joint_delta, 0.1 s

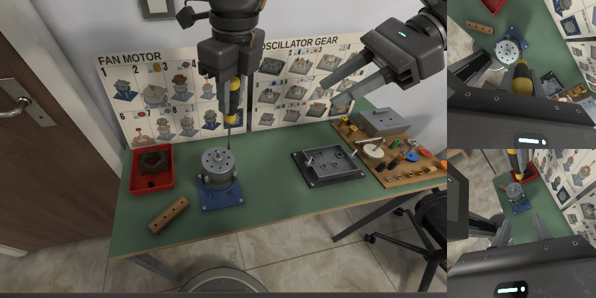R joints 120 59 -85 119 -58 43 88, 427 -200 316, 0 71 -71, 100 0 0, 46. L joints 138 -2 -106 93 -69 47 55, 438 -14 282, 0 0 -100, 74 -67 0, 29. Torso joints 618. Base. Head 0 50. Camera 127 0 510, 64 0 -77, 0 -100 0

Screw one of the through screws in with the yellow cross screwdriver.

L495501508496487498838471 B500500500
